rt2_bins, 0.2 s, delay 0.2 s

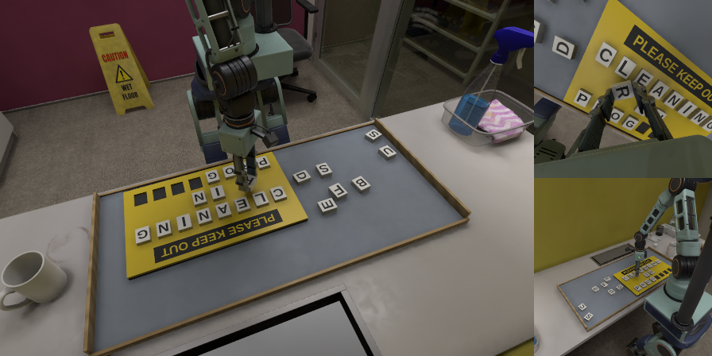R 402 -87 838, 0 0 -100, 75 -66 0, 41. Base. Camera 904 -190 1400, -64 20 -74, 33 94 -4

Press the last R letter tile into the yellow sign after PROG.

0 106 94 127 128 129 175 200 128 128 128
